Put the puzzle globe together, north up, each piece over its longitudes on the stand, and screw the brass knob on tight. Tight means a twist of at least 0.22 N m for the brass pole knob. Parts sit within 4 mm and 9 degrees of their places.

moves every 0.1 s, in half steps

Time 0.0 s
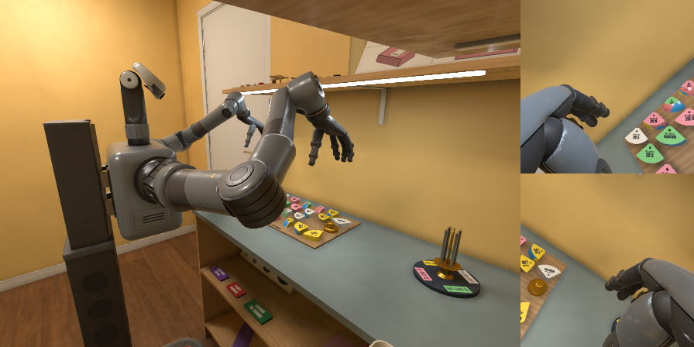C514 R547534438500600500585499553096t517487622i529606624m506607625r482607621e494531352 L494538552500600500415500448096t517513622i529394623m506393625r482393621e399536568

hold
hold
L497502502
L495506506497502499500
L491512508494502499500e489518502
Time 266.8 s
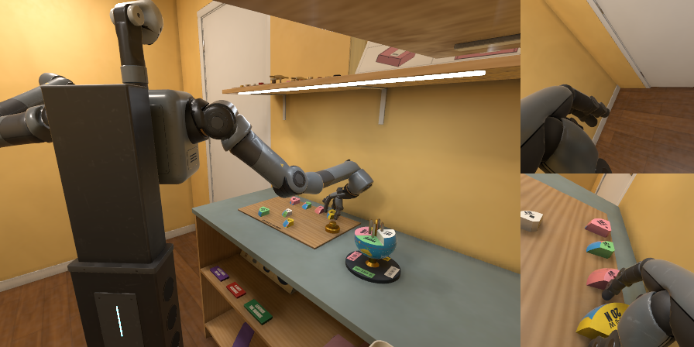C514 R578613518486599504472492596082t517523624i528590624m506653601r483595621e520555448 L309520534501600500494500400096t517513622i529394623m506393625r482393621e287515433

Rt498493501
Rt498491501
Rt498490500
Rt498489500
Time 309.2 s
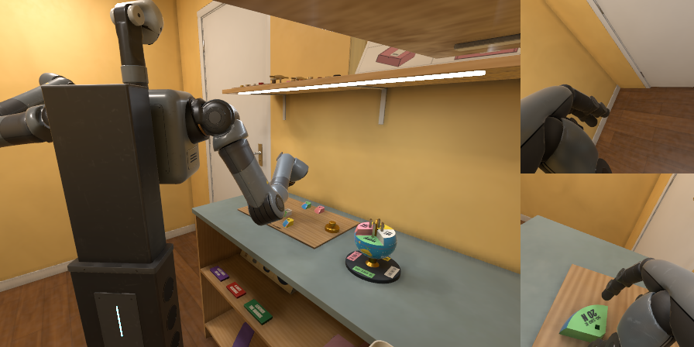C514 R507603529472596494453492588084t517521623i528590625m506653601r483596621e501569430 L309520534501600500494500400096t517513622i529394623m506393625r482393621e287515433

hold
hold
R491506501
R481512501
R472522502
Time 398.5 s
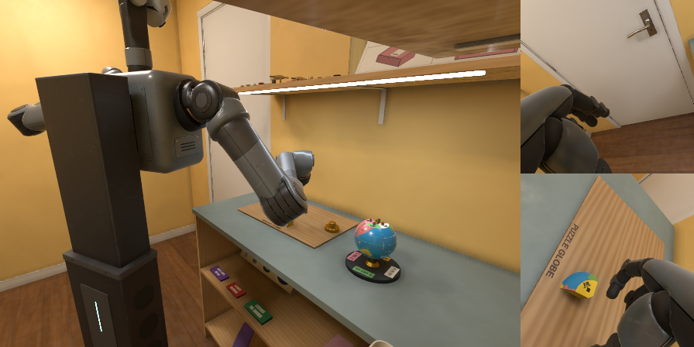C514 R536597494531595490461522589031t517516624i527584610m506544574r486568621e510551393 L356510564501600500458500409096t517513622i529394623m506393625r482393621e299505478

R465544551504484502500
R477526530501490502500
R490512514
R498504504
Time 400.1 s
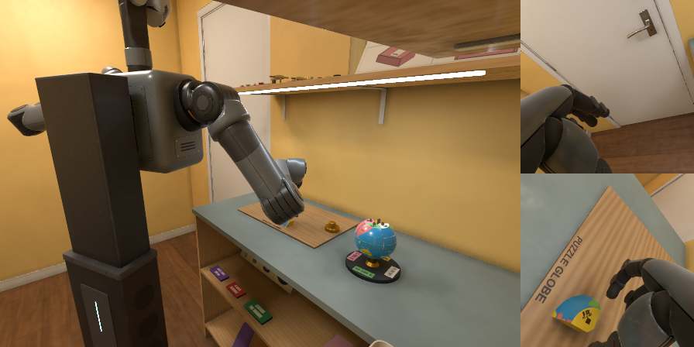C514 R530604503531595494453521586027t517520624i527584610m506544574r485576621e510553400 L356510564501600500458500409096t517513622i529394623m506393625r482393621e299505478

R481520494
R478528493
R482534495
R491534497
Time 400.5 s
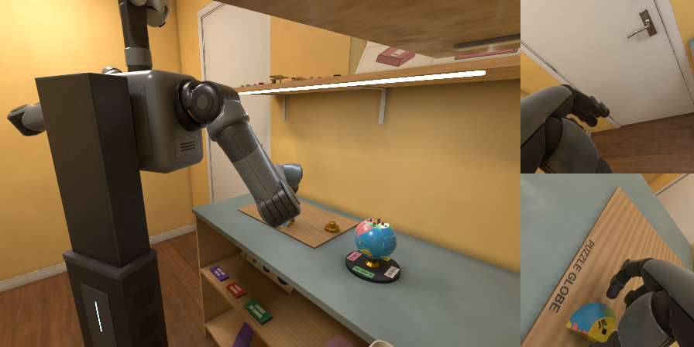C514 R526610501531595494454521586027t517520624i527584610m506544574r485576621e507555398 L356510564501600500458500409096t517513622i529394623m506393625r482393621e299505478

R493528497
R492516498500496500500
R488506501500492500500
R486502497500478500500
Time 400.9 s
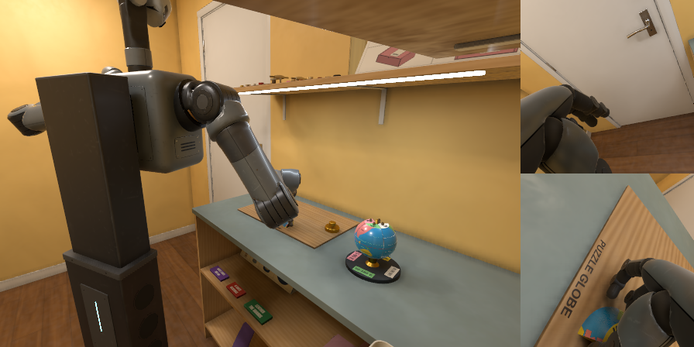C514 R524614501531595495451521585027t517520624i527584610m506544574r485576621e506555398 L356510564501600500458500409096t517513622i529394623m506393625r482393621e299505478

R484500494500464500500
R487500492500456500500
R489500491501454502500e529480500
R490500490501452502500e526482502
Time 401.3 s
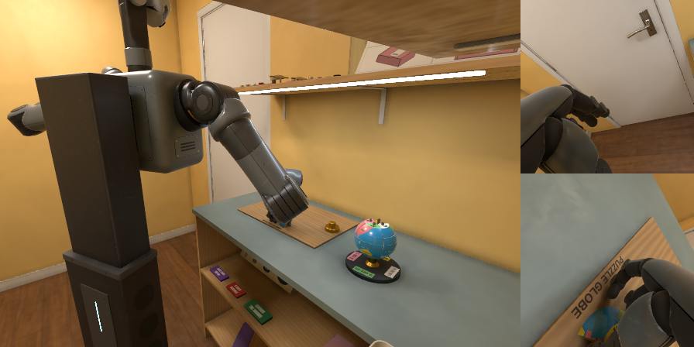C514 R521614500531595505427521565027t517520624i527584610m506544574r485576621e512551397 L356510564501600500458500409096t517513622i529394623m506393625r482393621e299505478

R489500488500452500500
R488500486498458501500
R486500487498466501500
R482500488500480500500
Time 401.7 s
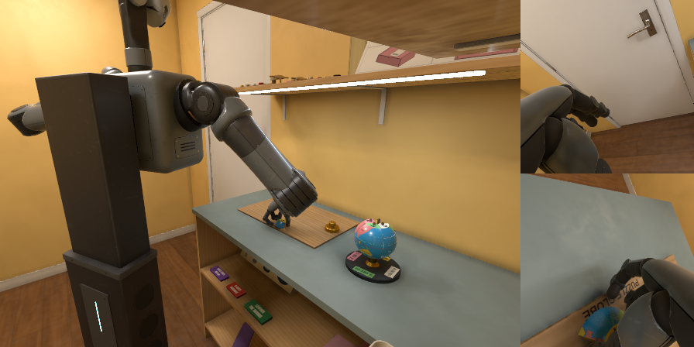C514 R518614498528595514410521539027t517520624i527584610m506544574r485576621e517547398 L356510564501600500458500409096t517513622i529394623m506393625r482393621e299505478

R479500488500492500500
R483500490
R489498495
R493500497
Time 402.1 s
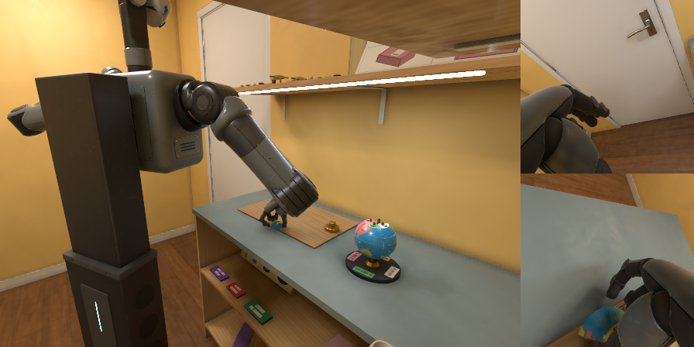C514 R515614496528595515409521535027t517520624i527584610m506544574r485576621e517547396 L356510564501600500458500409096t517513622i529394623m506393625r482393621e299505478

hold
hold
hold
R500500500502500499500
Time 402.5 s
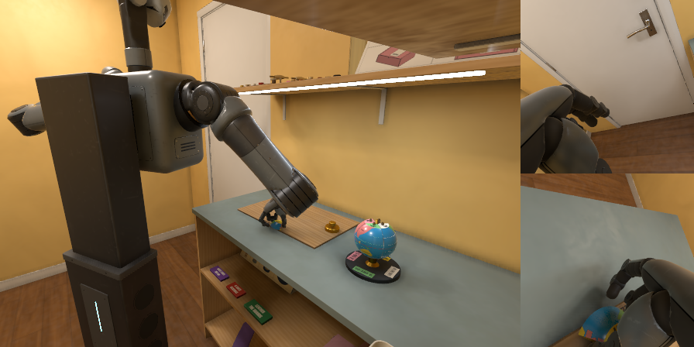C514 R514614495528595515409521536027t517520624i527584610m506544574r485576621e517547396 L356510564501600500458500409096t517513622i529394623m506393625r482393621e299505478

R501500502508496490500
R500500500515494480500
R500500500519492478500
R499502498517492479500
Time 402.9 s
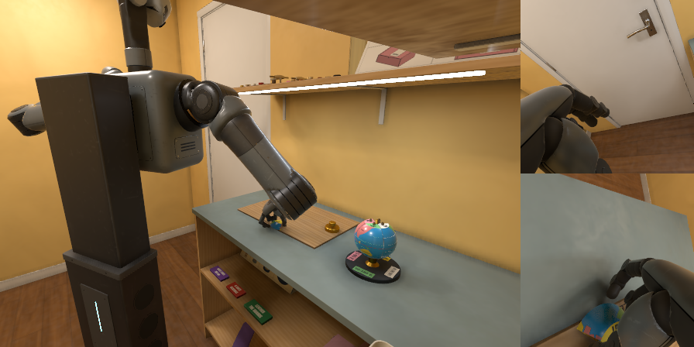C514 R515614496539588527411529534027t517520624i527584610m506544574r485576621e515547392 L356510564501600500458500409096t517513622i529394623m506393625r482393621e299505478

R500502500513494486500
R500504500
R500506500
R500506500
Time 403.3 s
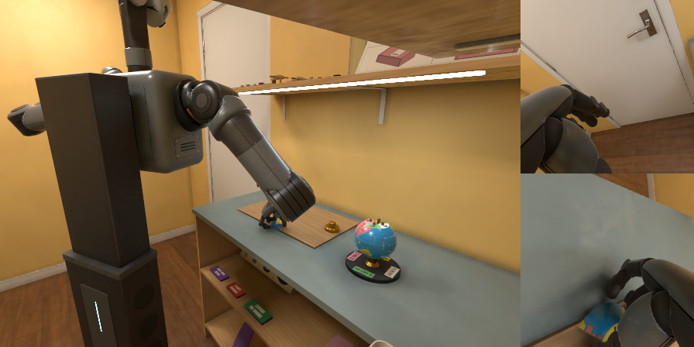C514 R515615496542585531411532534027t517520624i527584610m506544574r485576621e514547390 L356510564501600500458500409096t517513622i529394623m506393625r482393621e299505478

R500504500
R500500500
hold
hold
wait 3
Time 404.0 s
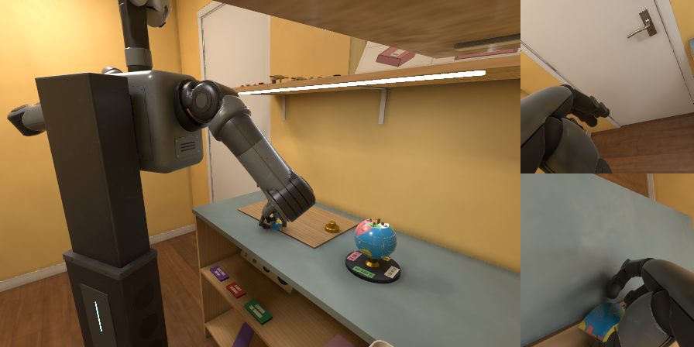C514 R515615496542585531411532533027t517520624i527584610m506544574r485576621e514547390 L356510564501600500458500409096t517513622i529394623m506393625r482393621e299505478

R502500499500502500500
R505500497
R508498497498502501500
R508498497
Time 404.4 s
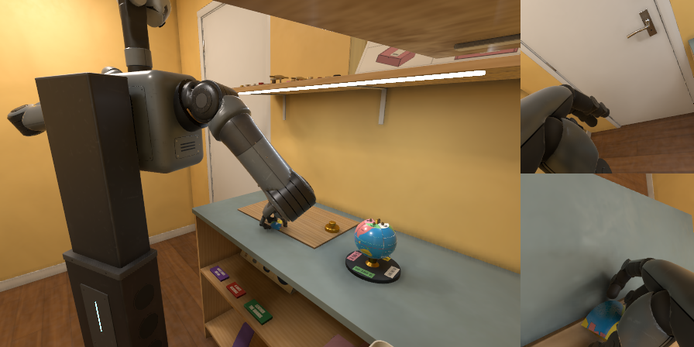C514 R516615496542586530412531535027t517520624i527584610m506544574r485576621e514546390 L356510564501600500458500409096t517513622i529394623m506393625r482393621e299505478

R504496499
R502496499
hold
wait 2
Rt497503500
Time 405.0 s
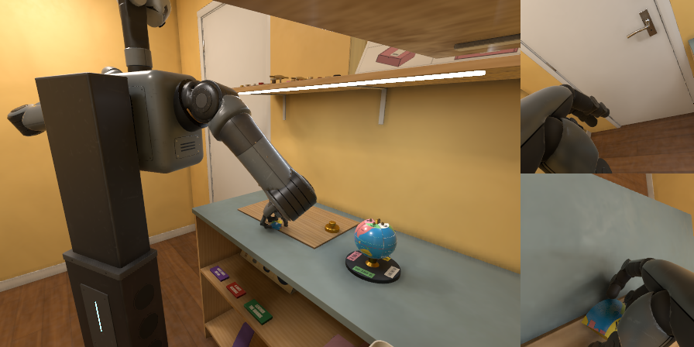C514 R516615495542586530412531535027t517520624i527584610m506544574r485576621e515546390 L356510564501600500458500409096t517513622i529394623m506393625r482393621e299505478

Rt498505500
Rt498505500
Rt500505500
Rt501506500
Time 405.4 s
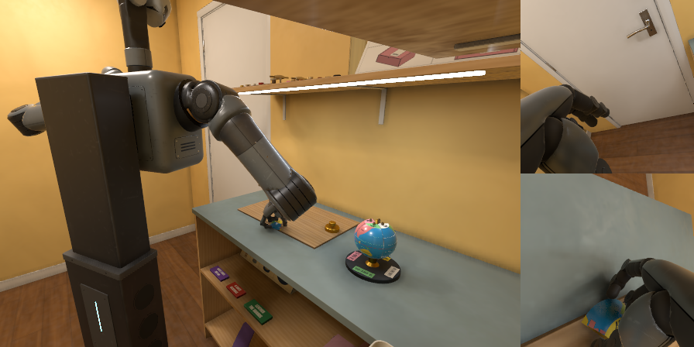C514 R516615495542586530412531535022t515526624i527584610m506544574r485576621e515546390 L356510564501600500458500409096t517513622i529394623m506393625r482393621e299505478

Rt501506500
Rt501506499
Rt501506499
Rt501507499i500499500
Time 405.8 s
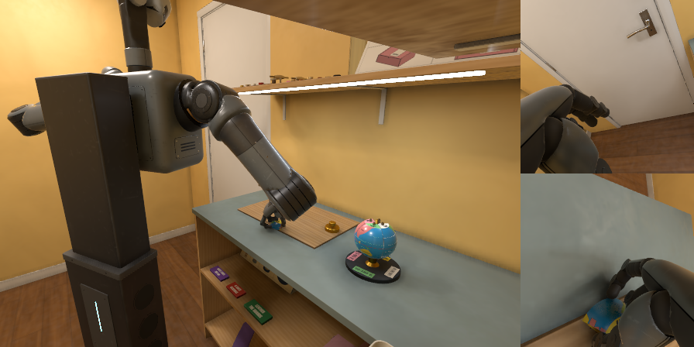C514 R516615495542586530412531535016t516532623i527585610m506544574r485576621e515546390 L356510564501600500458500409096t517513622i529394623m506393625r482393621e299505478

Rt501507499
Rt501507499i500499500
hold
R500500500t501507499
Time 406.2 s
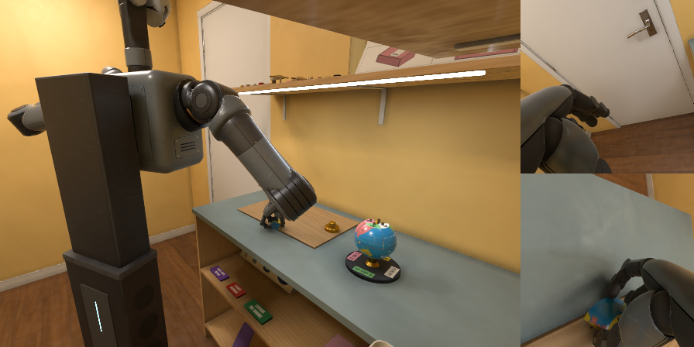C514 R516614495542586530412531535012t516535623i528586610m506544574r485576621e515546390 L356510564501600500458500409096t517513622i529394623m506393625r482393621e299505478

R500494500
R500486500
R500482500
R500484500
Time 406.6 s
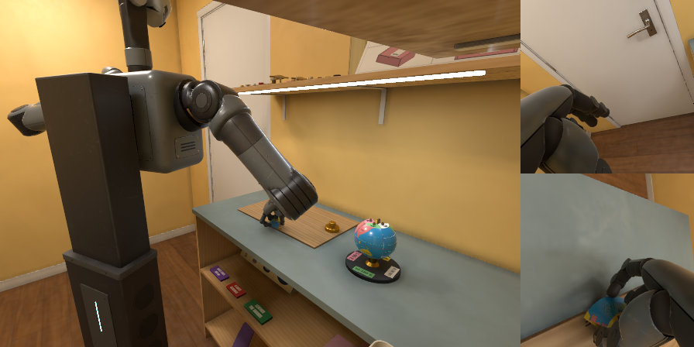C514 R516612495542586530412531535011t516537624i528587610m506544574r485576621e515545389 L356510564501600500458500409096t517513622i529394623m506393625r482393621e299505478

R500490500
hold
hold
hold
R502496503
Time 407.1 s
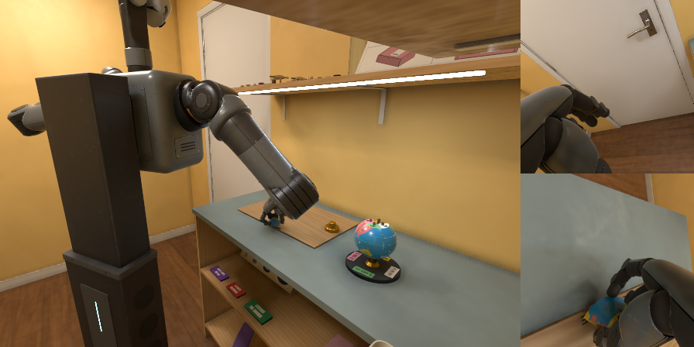C514 R516611496542586530412531535011t516537624i528587610m506544574r485576621e516545389 L356510564501600500458500409096t517513622i529394623m506393625r482393621e299505478

R506490505
R515480507499504498500
R522470504499512498500
R533460495498526501500
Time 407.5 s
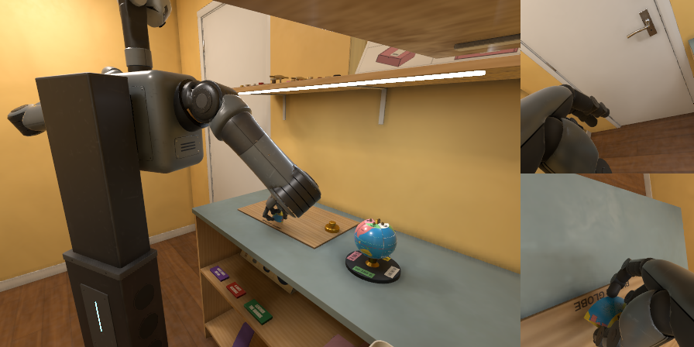C514 R520605496544586526414532540011t516537624i528587610m506544574r485576621e517544390 L356510564501600500458500409096t517513622i529394623m506393625r482393621e299505478

R542456480498542501500
R549454466498558501500e474506469
R553452454498572504500e463512467
R557450449498578504500e464514472
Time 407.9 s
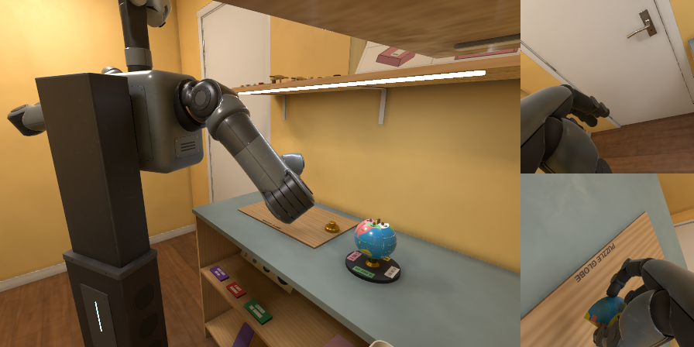C514 R532595487549587503441531575011t516537623i528587610m506544574r485576621e512545384 L356510564501600500458500409096t517513622i529394623m506393625r482393621e299505478

R560450449498580504500e468514481
R560452449498578504500e472516490
R561452448498578504500e474516498
R563452447499580503500
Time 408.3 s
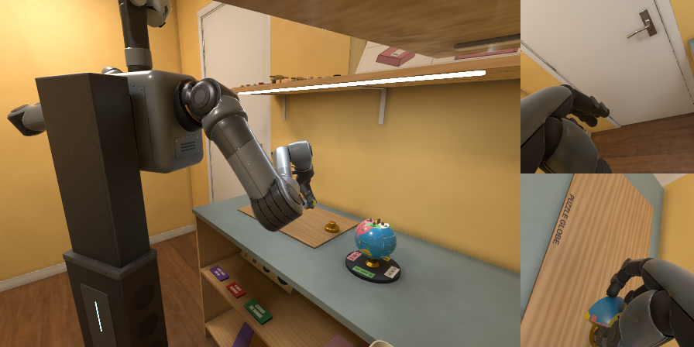C514 R545584475538589475493530595011t516537623i528587610m506544574r485576621e506548381 L356510564501600500458500409096t517513622i529394623m506393625r482393621e299505478

R565452446499580503500
R563454444501580504500
R563456444502580503500
R565466446501580502500
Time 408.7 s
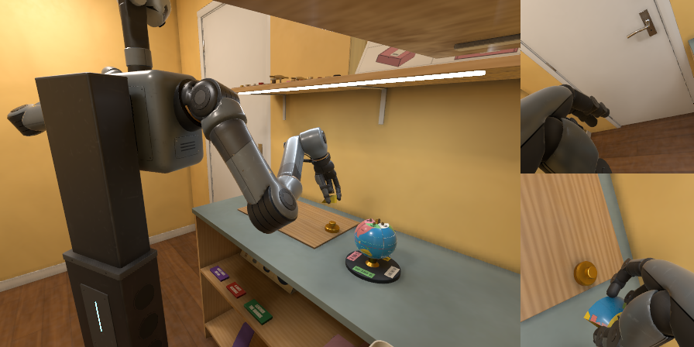C514 R558574462515590460549529582011t516537623i528587610m506544574r485576621e504551384 L356510564501600500458500409096t517513622i529394623m506393625r482393621e299505478

R566476445501580502500
R565486443504578502500
R564494441504578502500
R563498440503580501500
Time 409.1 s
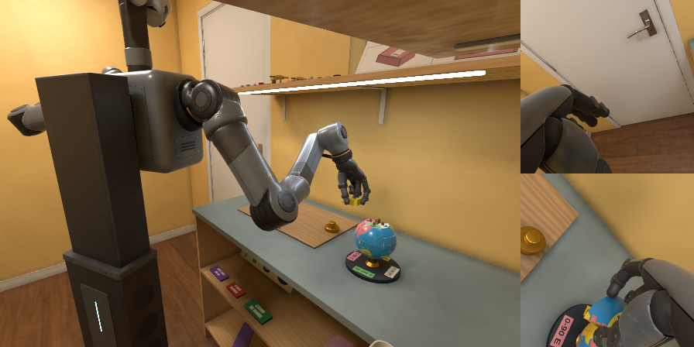C514 R571572449488592462587529541011t516537623i528587610m506544574r485576621e505554391 L356510564501600500458500409096t517513622i529394623m506393625r482393621e299505478

R564500441503578501500
R559502445504572499500
R551504450503562498500
R538506464501546497500
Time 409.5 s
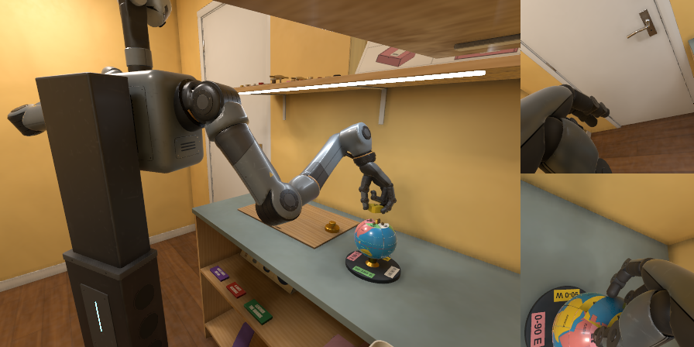C514 R583572437471593476596528493011t516537623i528587610m506544574r485576621e508554398 L356510564501600500458500409096t517513622i529394623m506393625r482393621e299505478

R526508477499530498500
R512508489500516500500
hold
R500502500
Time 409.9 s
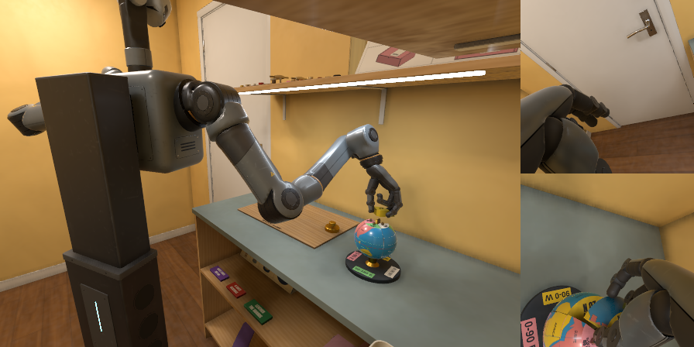C514 R585574435469593480594528483011t516537623i528587610m506544574r485576621e509554400 L356510564501600500458500409096t517513622i529394623m506393625r482393621e299505478

hold
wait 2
R500506500500502500500
R501510502
R501512502502504499500
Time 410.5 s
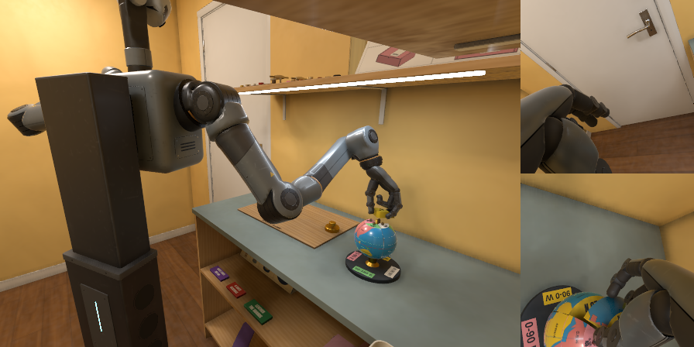C514 R585575435469593480594528482011t516537623i528587610m506544574r485576621e509554400 L356510564501600500458500409096t517513622i529394623m506393625r482393621e299505478

R501514502
R500514500
R500512500
R500508500
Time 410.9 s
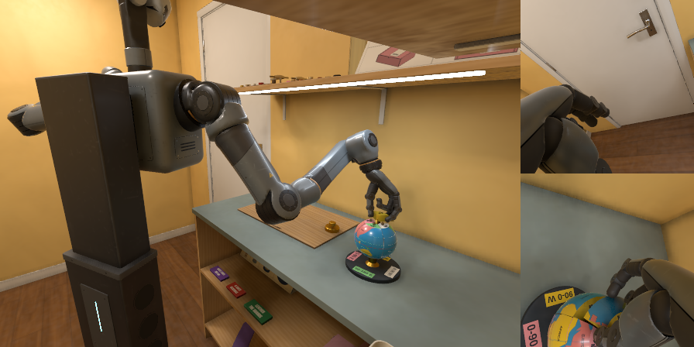C514 R586578436469593481594527481011t516537623i528587610m506544574r485576621e507555400 L356510564501600500458500409096t517513622i529394623m506393625r482393621e299505478

R500506500
hold
hold
hold
Rt503497500i500499500
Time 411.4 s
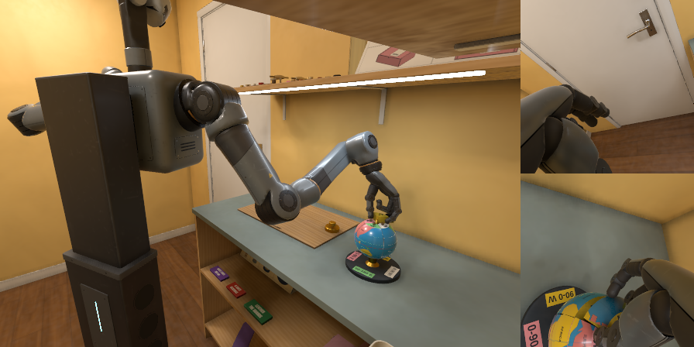C514 R586579436469593481594528481011t516537623i528587610m506544574r485576621e507555400 L356510564501600500458500409096t517513622i529394623m506393625r482393621e299505478

Rt503498500i500499500
Ri500501500
Rt503498500i500501500
Rt501496500i500501500
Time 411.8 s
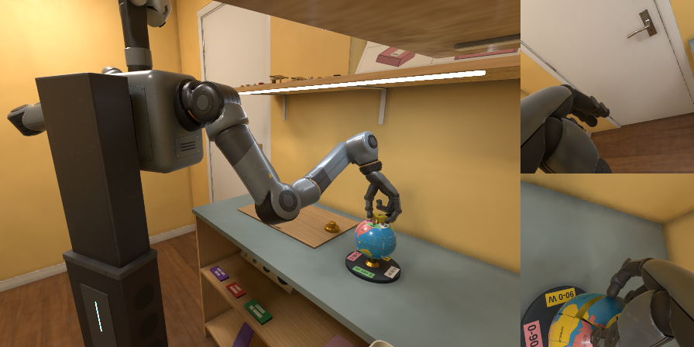C514 R586579436469593481594527481014t520535624i528587610m506544574r485576621e507555400 L356510564501600500458500409096t517513622i529394623m506393625r482393621e299505478

Rt499496500i500499500
Rt498495500
Rt498495500
Rt499494500
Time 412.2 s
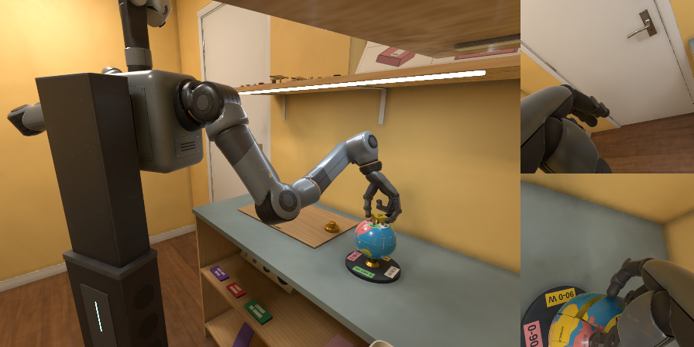C514 R586579436469593481594527481019t519529624i528587610m506544574r485576621e507555400 L356510564501600500458500409096t517513622i529394623m506393625r482393621e299505478

Rt499494500
Rt499494500
Rt499494500
hold
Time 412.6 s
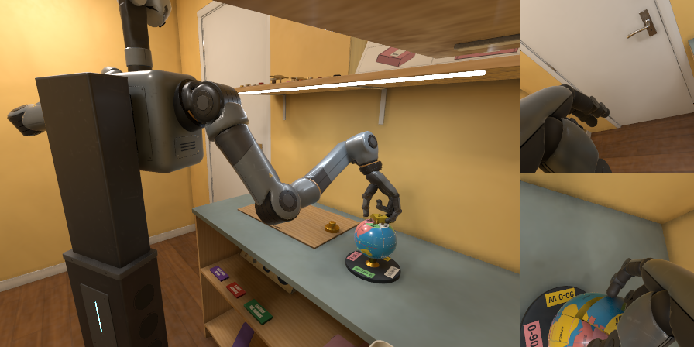C514 R586579436469593481594527481026t517522624i528587610m506544574r485576621e507555400 L356510564501600500458500409096t517513622i529394623m506393625r482393621e299505478

R500502500
R502506499
R506506498
R508502497r500501500
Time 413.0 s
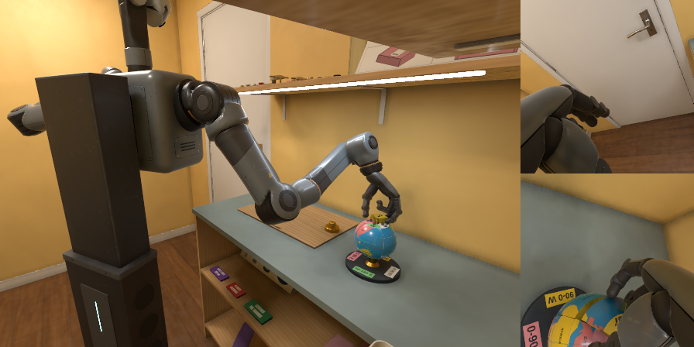C514 R586579436469593481594527481028t517520624i528586610m506544574r485575621e507555400 L356510564501600500458500409096t517513622i529394623m506393625r482393621e299505478

R509502496
R509502496
hold
hold
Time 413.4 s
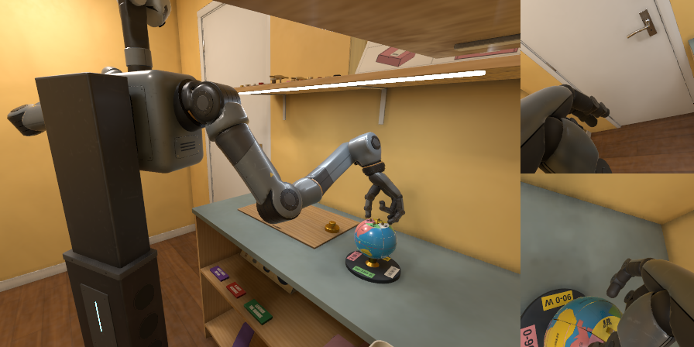C514 R588579435469593481594527481029t517520624i528586610m506544574r485575621e508554400 L356510564501600500458500409096t517513622i529394623m506393625r482393621e299505478

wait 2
R500492500t500501500
R500482500
R501472502
R501468502
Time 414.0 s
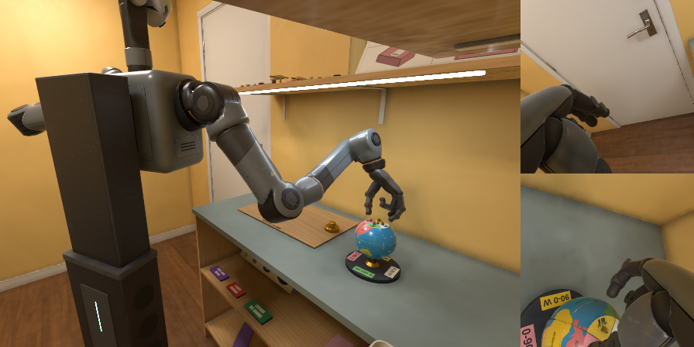C514 R588576435469593481594527481028t517520624i528586610m506544574r485576621e509554401 L356510564501600500458500409096t517513622i529394623m506393625r482393621e299505478

R500470500e513492498
R500478500
R500488500
R500496500
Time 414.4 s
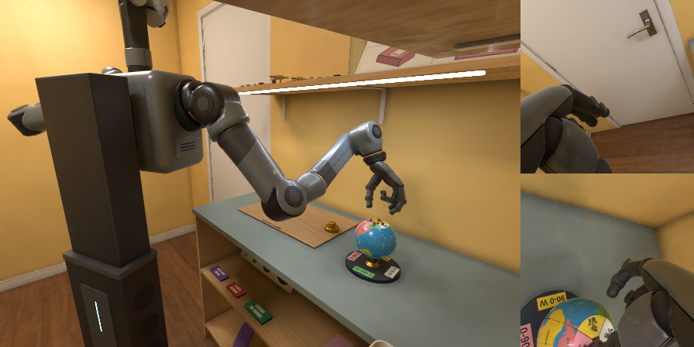C514 R588571435469593481594527481028t517521624i528586610m506544574r485576621e511553401 L356510564501600500458500409096t517513622i529394623m506393625r482393621e299505478

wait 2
Rt500499500i500501502m500500501
Rt499492501i500505508m500501511r500494498
Rt499480501i501513513m500514534r502478488
Rt500473499i501516510m500544546r502468468
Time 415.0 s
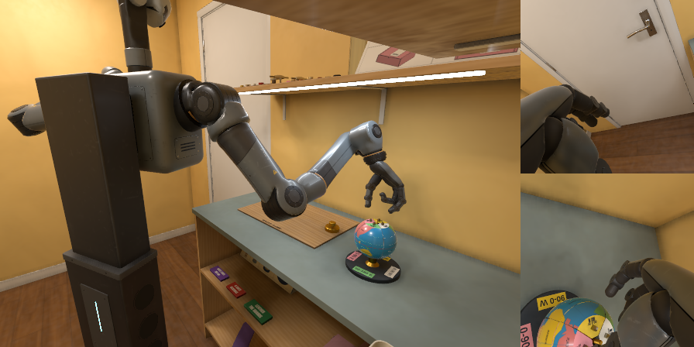C514 R588571435469593481594527481040t516512625i528594619m506545589r486567617e511553401 L356510564501600500458500409096t517513622i529394623m506393625r482393621e299505478

Rt501475497i501511505m500557537r502472455
Ri500503501m500543515r500487462
Ri500502500m500524501r500497479
Rm500511499r500500492
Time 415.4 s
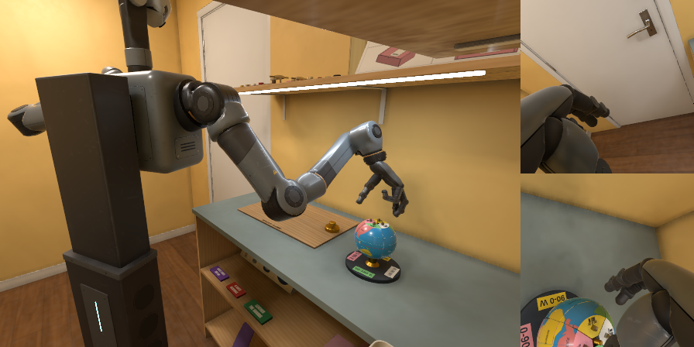C514 R588571435469593481594527481096t517488622i529605624m506600625r487540570e511553401 L356510564501600500458500409096t517513622i529394623m506393625r482393621e299505478

Rr500500497
hold
hold
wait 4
R495500513501496497500t500505501i500499500m500498500
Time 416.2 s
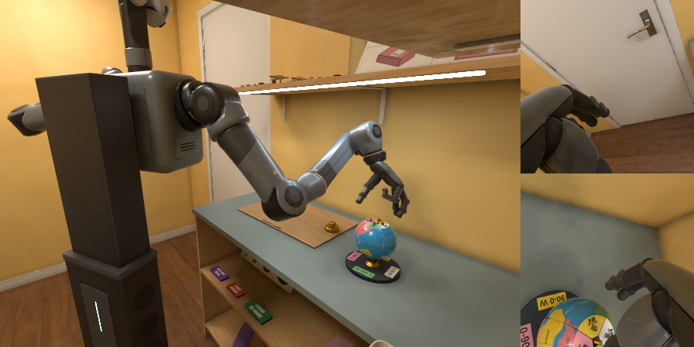C514 R588571435469593481594527481096t517487622i529607623m506607624r487540567e511553401 L356510564501600500458500409096t517513622i529394623m506393625r482393621e299505478

R488500528504488495500t500511502i499493502m500493500
R476500550506478491500i499488501m500488500
R467500569511468488500t499508501i499492501m500488500
R458506587514460485500t500505500i500496500m500495500
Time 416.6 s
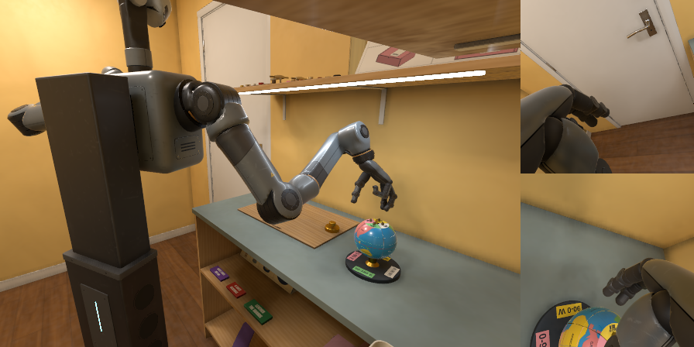C514 R583571446478596481598522498081t517498624i528596625m506595624r487540567e507555401 L356510564501600500458500409096t517513622i529394623m506393625r482393621e299505478

R455514597516456484500t499500500
R457534596517458486500t500508500i500495500m500496500r500500499
R461556585518462490500t500501500i500498500m500498500e463514484
R466578574518466490500t500504500i500499500m500498500
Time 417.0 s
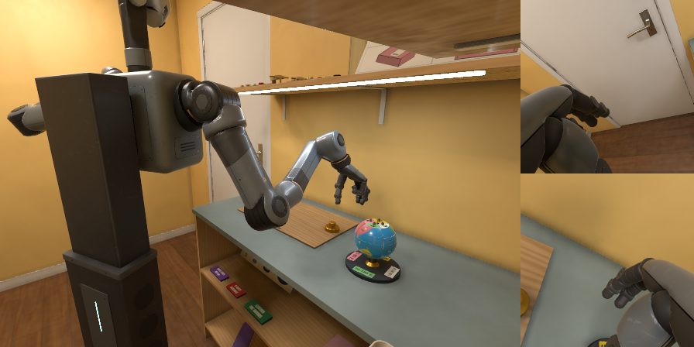C514 R574579466494599488595510530072t517504624i528593625m506592624r487540566e500559399 L356510564501600500458500409096t517513622i529394623m506393625r482393621e299505478

R471590564517470493500t500498500i500499500
R476586553514476495500
R481574542509482496500
R486554529508486497500
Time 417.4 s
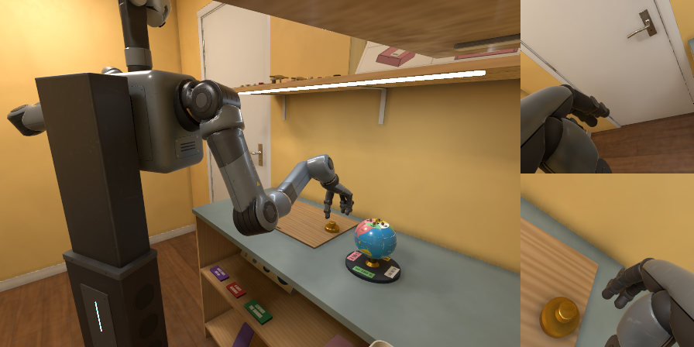C514 R569596479500600497587502549073t517502624i528592625m506592624r487540566e493561398 L356510564501600500458500409096t517513622i529394623m506393625r482393621e299505478

R492534517506490498500
R497516507
R498506501
hold
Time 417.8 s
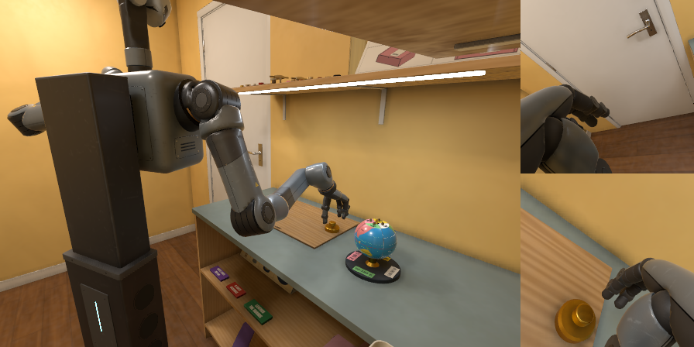C514 R568601482500600500585500553073t517502624i528592625m506592624r487540566e492562398 L356510564501600500458500409096t517513622i529394623m506393625r482393621e299505478

hold
R503508508
R505518518
R507530527
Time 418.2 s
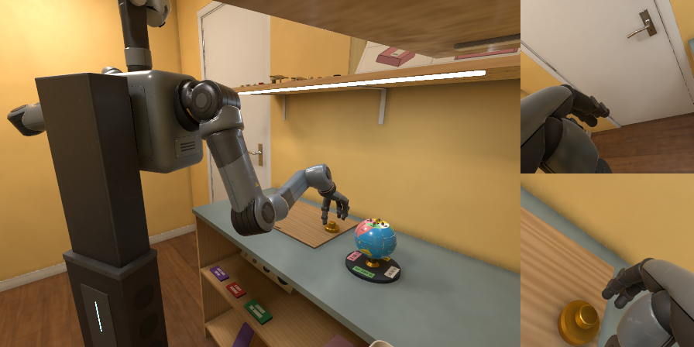C514 R568603484500600500585500553073t517502624i528592625m506592624r487540566e492562400 L356510564501600500458500409096t517513622i529394623m506393625r482393621e299505478

R506538530
R504540519
R502534506
R500524500
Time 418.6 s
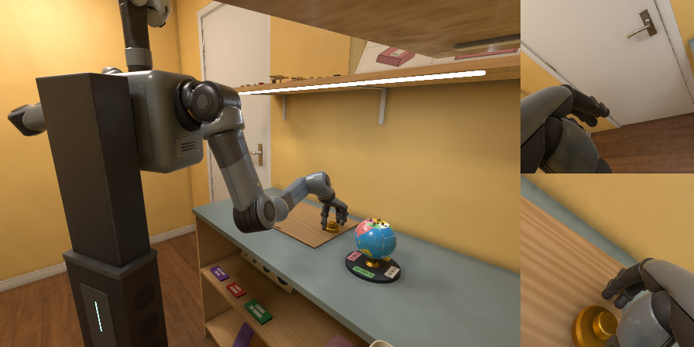C514 R569612488500600499585500553073t517502624i528592625m506592624r487540566e493563404 L356510564501600500458500409096t517513622i529394623m506393625r482393621e299505478

R500516500
R500510500
hold
hold
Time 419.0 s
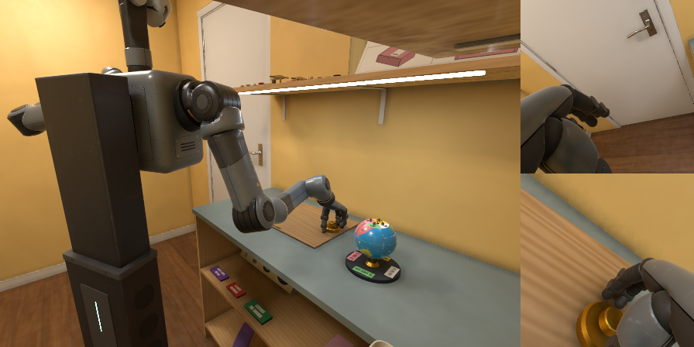C514 R569614488500600500585500553073t517502624i528592625m506592624r487540566e492563404 L356510564501600500458500409096t517513622i529394623m506393625r482393621e299505478

Rm500501500
Rt500501500i500498500m500497500
Rt500507500i499492500m500491500
Rt500510500i499489500m500488500
Rt500510500i499489500m500489500
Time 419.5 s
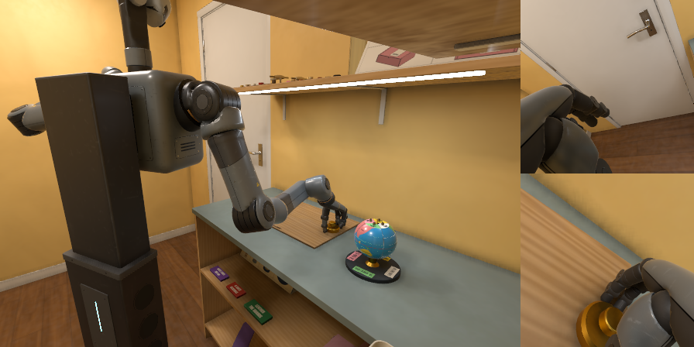C514 R569614488500600500585500553057t517509624i527583625m506582624r487540566e492563404 L356510564501600500458500409096t517513622i529394623m506393625r482393621e299505478

Rt500508500i500496500m500495500
Rt500498500i500496500m500501500
Rt500504500i500498500m500498500
Rt501512499i500494499m500494499r500500497
Rt501519498i499492499m500491498
Rt501517498r500500497
